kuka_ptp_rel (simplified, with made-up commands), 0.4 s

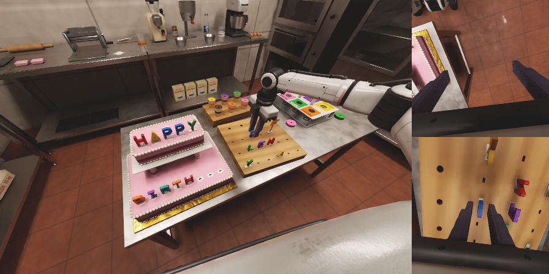R joints 83 50 -93 75 88 -81 -69, 538 -361 73, 0 0 -100, -100 -6 0, 30. L joints 120 73 -95 101 103 -112 30, 392 411 320, 0 1 -100, 0 100 1, 128. Torso joints 386. Base. Head -15 48. Camera 146 -20 554, 65 -17 -74, -26 -97 0

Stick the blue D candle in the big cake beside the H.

R: PTP_REL {A1 -0.14, A2 0.00, A3 0.01, A4 -0.08, A5 -0.05, A6 0.12, A7 -0.07}
R: GRIP(7.7)
